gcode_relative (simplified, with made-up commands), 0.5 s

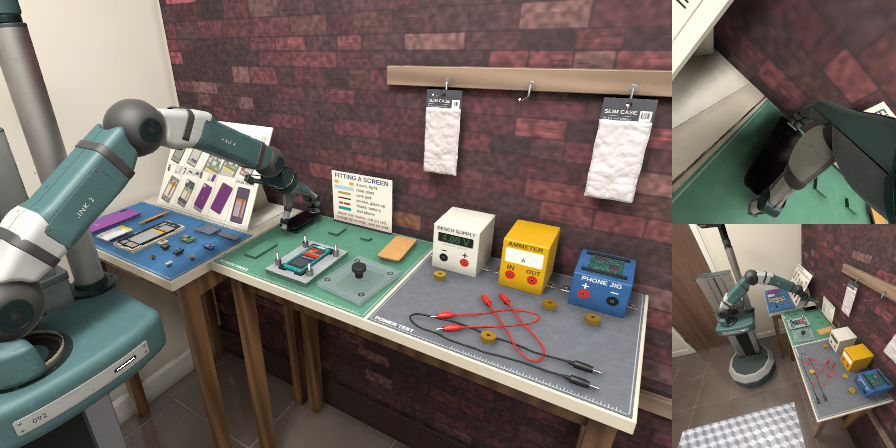R 21 716 23, 0 2 -100, -3 100 2, 96, tips 16 -22 117, 21 115 119, 4 115 121. Base. Camera 785 -136 533, -54 73 -42, 81 58 -4

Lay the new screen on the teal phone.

G91 G1 X3.2 Y-60.5 Z35.6 A0.1 B0.0 C-0.5 S96.0
